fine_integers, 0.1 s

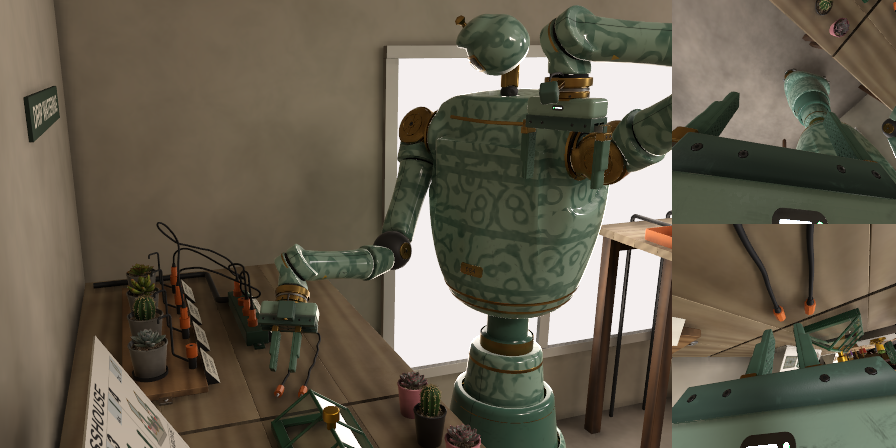R 609 -72 50, 51 48 -71, -68 73 0, 26. L 330 309 431, 0 0 -100, 1 -100 0, 110. Base. Camera 1240 855 613, -62 -75 -25, -77 64 -1
60889,-7244,5048,-8784,22263,3550,2603,32989,30859,43130,31402,109,-37,11000,0,0,0

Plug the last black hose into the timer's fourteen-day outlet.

61537,-6876,3735,-8792,22263,3539,2441,32991,30833,43137,31404,108,-36,11000,3,5,0
